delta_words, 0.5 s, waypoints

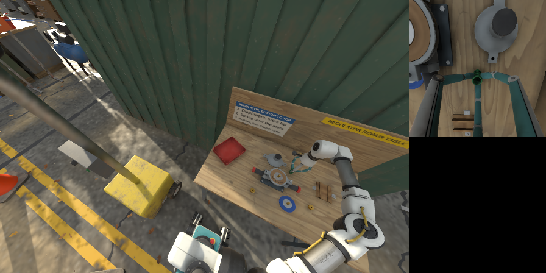R 600 897 349, -1 100 -1, 84 1 55, 18, tips 0 -16 198, 12 7 198, -13 8 198. Base. Camera 944, -1 82 58, 100 1 0

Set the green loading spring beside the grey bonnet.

R down 7 away 1 tipaway 0 close 15t500519493i479485490m521485490 B500500500
